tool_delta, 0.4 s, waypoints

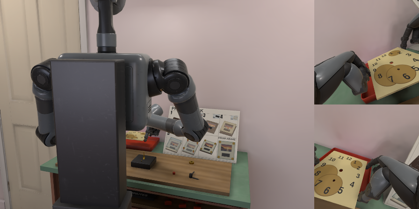R -43 504 1440, -32 94 9, 41 5 91, 52, tips 14 0 123, 28 94 125, 6 43 74, -13 41 65. L -205 505 1491, 32 91 25, -22 33 -92, 0, tips 23 -44 81, 23 -47 124, 6 -44 75, -13 -40 67. Base. Camera 1406, 0 21 98, 100 -1 0

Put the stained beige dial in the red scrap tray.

R513550521500501499499t503500500i500498500m500500501r500500500 L490458533501500499500t500500500i500497501m500500500r500500500 B500500500
